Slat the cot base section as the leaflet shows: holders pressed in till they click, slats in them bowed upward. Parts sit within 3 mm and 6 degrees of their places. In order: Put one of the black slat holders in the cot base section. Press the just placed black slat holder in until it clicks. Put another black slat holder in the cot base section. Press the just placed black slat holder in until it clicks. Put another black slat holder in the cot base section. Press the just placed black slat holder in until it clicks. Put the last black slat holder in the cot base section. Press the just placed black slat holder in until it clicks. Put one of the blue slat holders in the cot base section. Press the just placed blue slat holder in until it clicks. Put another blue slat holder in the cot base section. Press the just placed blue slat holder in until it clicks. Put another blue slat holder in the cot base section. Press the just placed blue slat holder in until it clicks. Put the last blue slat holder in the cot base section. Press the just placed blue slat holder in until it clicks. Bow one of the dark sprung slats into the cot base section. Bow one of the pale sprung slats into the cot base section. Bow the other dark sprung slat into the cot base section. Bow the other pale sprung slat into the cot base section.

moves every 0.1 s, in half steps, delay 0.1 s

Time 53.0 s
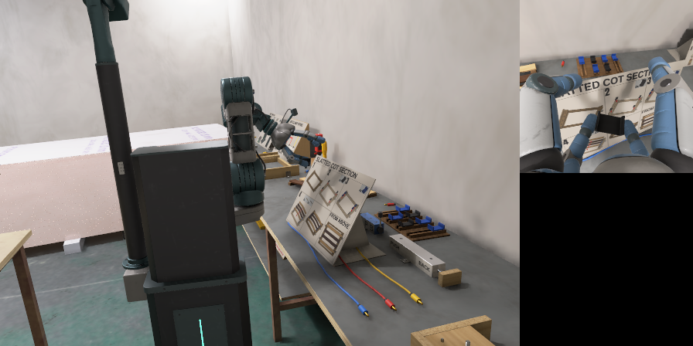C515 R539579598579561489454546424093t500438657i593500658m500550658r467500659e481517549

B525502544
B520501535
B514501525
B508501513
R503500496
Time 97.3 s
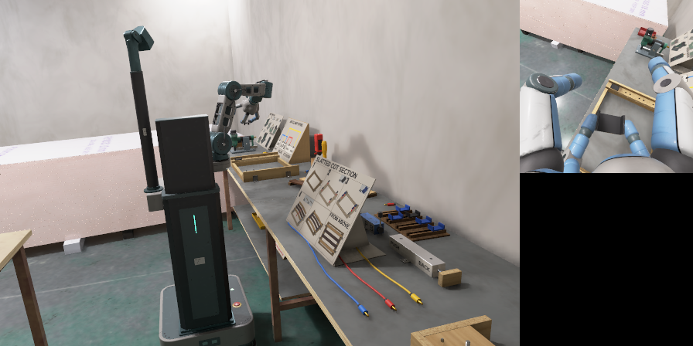C515 R469564823457560568587547514094t500438657i593500658m500551658r468500658e461521728

B564500500
B562500500
B559500500
B556500500
B552500500
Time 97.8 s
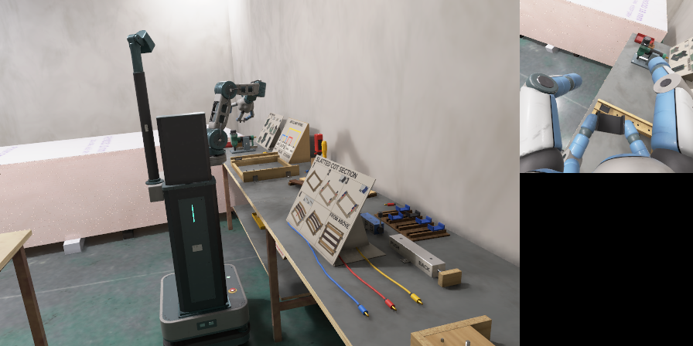C515 R461564856457560568587547514094t500438657i593500658m500551658r468500658e453521762

B548500501
B544500501
B540500500
B536500500
B532500500
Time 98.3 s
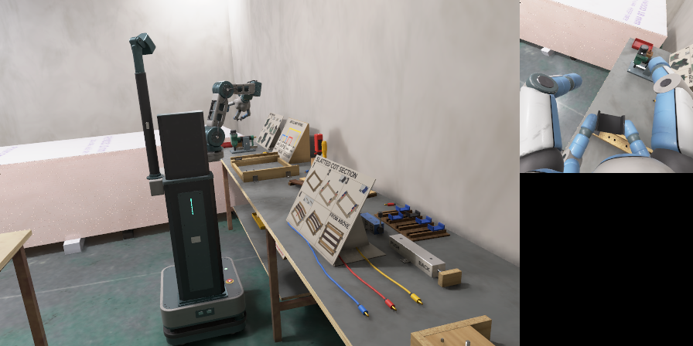C515 R455564880457560568587547514094t500438657i593500658m500551658r468500658e446521787

B527500500
B522500500
B517500500
B512500500
B507500501
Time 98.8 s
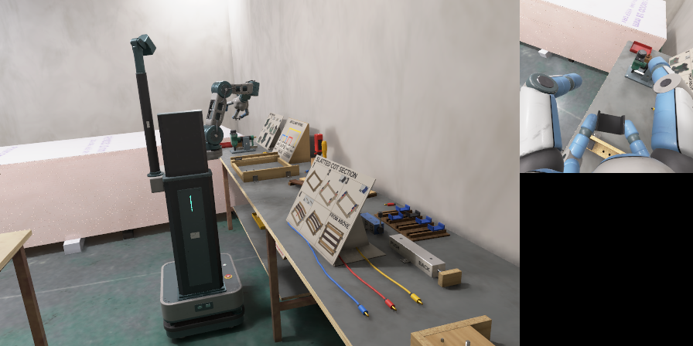C515 R452564892457560568587547514094t500438657i593500658m500551658r468500658e443521800

hold
hold
R520520502500504500500 B500500500
R544542506500508500500
R561560507500510500500
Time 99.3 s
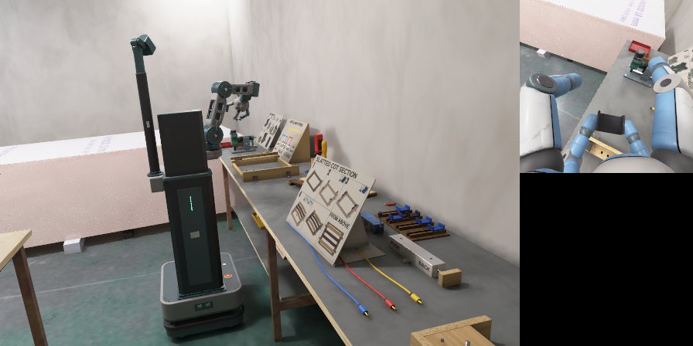C515 R455567894459560568588546512094t500438657i593500658m500551658r468500658e443521802

R570568506500512500500
R572572507500512500500
R573572509500512500500
R575572508499514498500
R575572508499514498500
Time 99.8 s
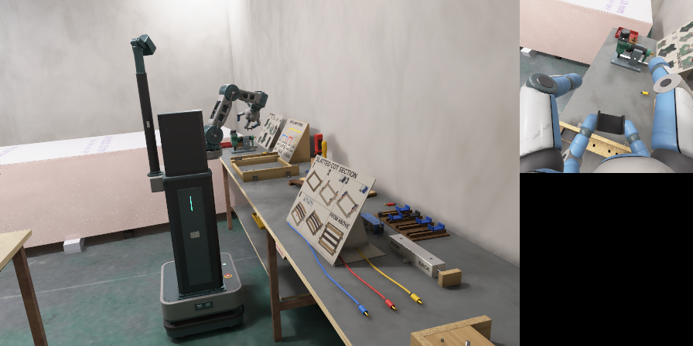C515 R473585896465560572588547504094t500438657i593500658m500551658r468500658e453526805

R572572507499514498500
R573572509500514500500
R573572509500512500500
R573572509502512499500
R570574508501514497500
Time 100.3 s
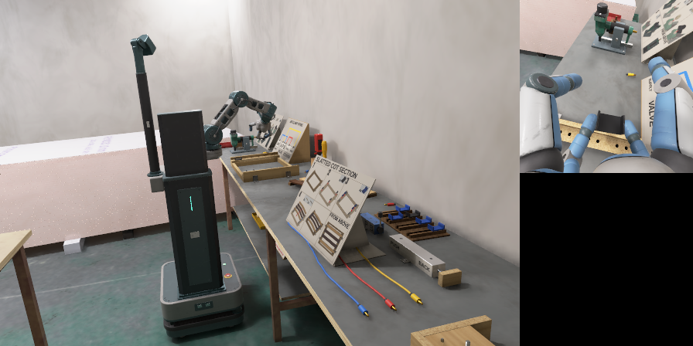C515 R493604899473560576588547494094t500438657i593500658m500551658r468500658e466537810

R568572507499514498500
R550566505500510500500
R529558503500506500500
R512542502
R503528501
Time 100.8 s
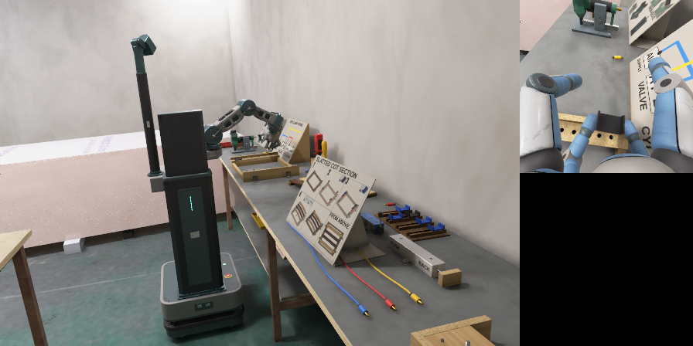C515 R506622900480560577587547487094t500438657i593500658m500551658r468500658e475550813

R502514499
R500504500
hold
hold
hold
R501510482502498495500
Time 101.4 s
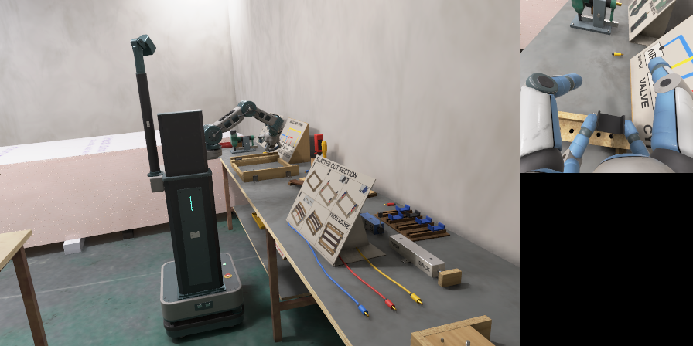C515 R506624900480560577588546486094t500438657i593500658m500551658r468500658e476552813

R502522469503494492500
R503526475501496493500
R501522491501498497500
R498518501
R502514499
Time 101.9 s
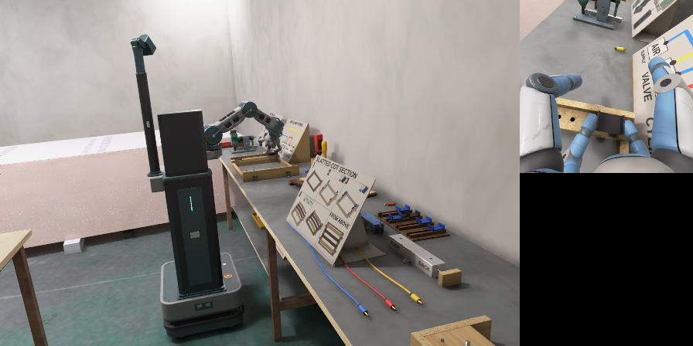C515 R506629896480559578590543490094t500438657i593500658m500551658r468500658e477553811

R502512499
R498514501
hold
hold
hold
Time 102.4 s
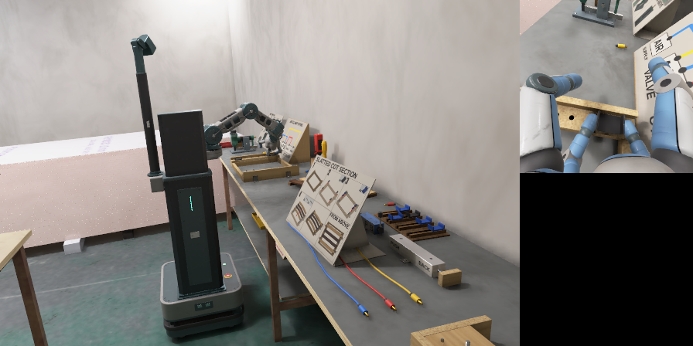C515 R506632896481559578590543490094t500438657i593500658m500551658r468500658e478555811

R500500500
hold
Rt500484501m500511500r489500500
Rt500478499m500517499r491500499
Rt500469493m500518499r491500498
Rt500472491m500509499r493500499
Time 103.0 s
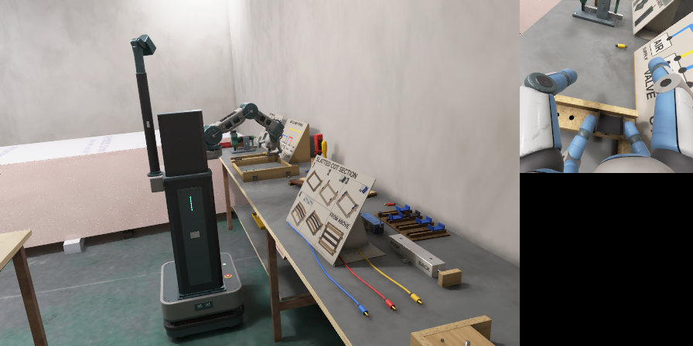C515 R506632896481559578590543490115t500424658i593500658m500558658r462500658e478555811

Rt500478493m500503500r498500501
Rt500486495m500498501r501500502
Rt500487495m500492502r503500503
Rt500488494m500488502r503500503
Rt500492495m500486501
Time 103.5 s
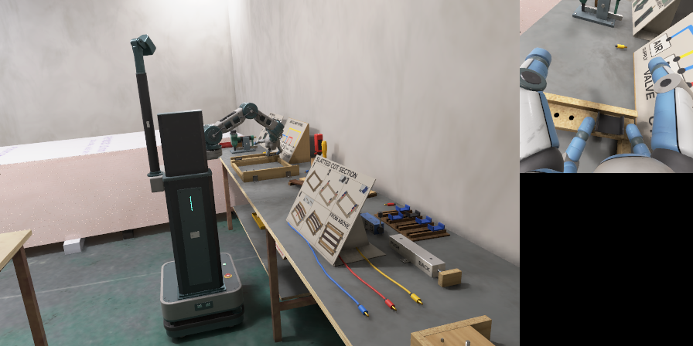C515 R507632896481559578590543490152t500389647i593500658m500560658r460500658e478555811

Rm500497499r498500501
Rm500504499r494500499
Rm500509497r492500498
Rm500509498r492500498
R500496500m500503499r493500497
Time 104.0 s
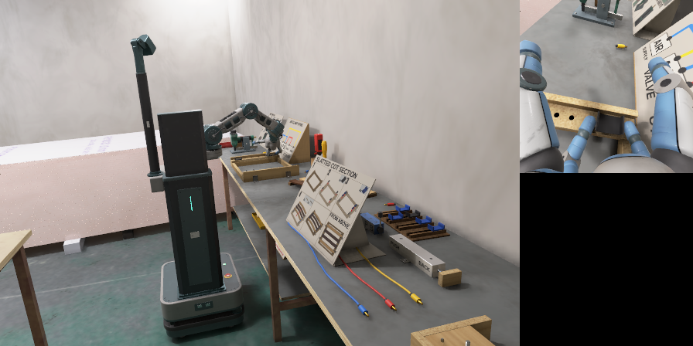C515 R506632896481559578590543490156t500381642i593500658m500556658r461500658e478555811

R500474500m500499501r492500499
R495450498498502501500m500497501r494500500e486468488
R468454496493508509500r501500502
R446476494487516516500r505500502
R454506499490512513500r505500501
